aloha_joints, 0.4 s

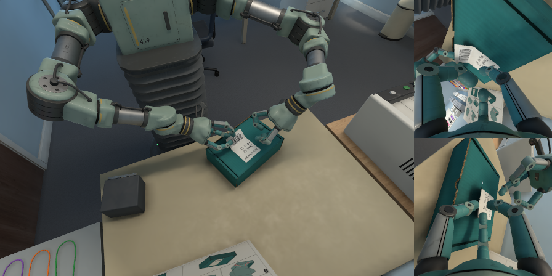R joints 90 12 -126 104 155 18 -24, 460 159 112, 19 84 -51, 82 15 55, 18, tips 0 -17 147, 14 8 147, -14 9 146. L joints 66 56 -71 88 136 -88 -45, 498 252 119, -6 -58 -81, 8 81 -59, 9, tips 0 0 146, 16 -9 108, -17 -9 109. Torso joints 370. Base. Camera 859 8 704, -58 10 -81, 27 96 -7
[1.147, 0.972, -1.239, 1.539, 2.372, -1.540, -0.777, 0.06, 0.000, 0.000, 0.146, 0.016, -0.009, 0.108, -0.017, -0.009, 0.109, 1.570, 0.209, -2.199, 1.818, 2.704, 0.321, -0.422, 0.12, 0.000, -0.017, 0.147, 0.014, 0.008, 0.147, -0.014, 0.009, 0.146, 0.370, 0.000, 0.000, 0.000]

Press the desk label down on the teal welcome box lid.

[1.131, 0.846, -1.253, 1.422, 2.333, -1.525, -0.834, 0.07, 0.000, 0.000, 0.147, 0.016, -0.009, 0.108, -0.017, -0.009, 0.109, 1.616, 0.174, -2.241, 1.781, 2.689, 0.239, -0.248, 0.12, 0.000, -0.017, 0.146, 0.014, 0.008, 0.147, -0.014, 0.008, 0.146, 0.370, 0.000, 0.000, 0.000]
